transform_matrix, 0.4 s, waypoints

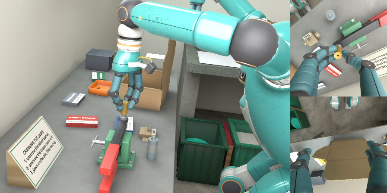R 364 -76 279, 0 0 -100, 0 100 0, 126, tips 0 -75 146, 12 74 147, -12 74 147. L 475 409 136, 0 0 -100, 44 90 0, 10, tips 0 15 146, 12 -12 147, -12 -12 147. Base. Camera 261 1222 480, 18 -92 -35, -97 -23 10
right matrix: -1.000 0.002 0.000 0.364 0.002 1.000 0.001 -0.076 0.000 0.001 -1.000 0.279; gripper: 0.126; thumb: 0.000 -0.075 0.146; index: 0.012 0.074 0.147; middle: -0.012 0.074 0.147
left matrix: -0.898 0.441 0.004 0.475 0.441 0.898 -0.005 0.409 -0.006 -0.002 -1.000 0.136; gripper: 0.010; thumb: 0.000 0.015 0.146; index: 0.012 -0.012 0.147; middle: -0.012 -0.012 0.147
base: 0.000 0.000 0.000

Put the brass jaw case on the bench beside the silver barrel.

left matrix: -0.904 -0.427 0.006 0.473 -0.427 0.904 0.001 0.410 -0.006 -0.001 -1.000 0.136; gripper: 0.000; thumb: 0.000 -0.001 0.139; index: 0.012 -0.001 0.142; middle: -0.012 -0.002 0.143
